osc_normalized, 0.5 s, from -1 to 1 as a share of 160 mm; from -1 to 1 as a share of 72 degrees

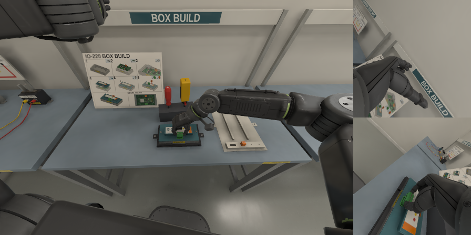R 423 48 70, 0 0 -100, -16 99 0, 12, tips 13 22 104, 13 56 105, 5 38 53, -9 36 47, -18 35 43. L 543 246 483, 93 -37 -1, -37 -93 4, 81, tips 13 10 103, 18 -89 104, 3 -89 105, -11 -90 102, -24 -88 86. Base. Camera 131 14 497, 66 11 -74, 17 -99 0

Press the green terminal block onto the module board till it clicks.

[0.000, -0.002, -0.059, -0.001, 0.003, 0.009, 1.00, 0.000, 0.000, 0.000, 0.000, 0.000, 0.000, 0.000, 0.000, 0.000, 0.000, 0.000, 0.000, 0.000, 0.000, 0.000, 0.000, 0.000, 0.000, 0.000, 0.000, 0.000, -1.00, 0.000, 0.000, 0.000, 0.000, 0.000, 0.000, 0.000, 0.000, 0.000, 0.000, 0.000, 0.000, 0.000, 0.000, 0.000, 0.000, 0.000, 0.000]
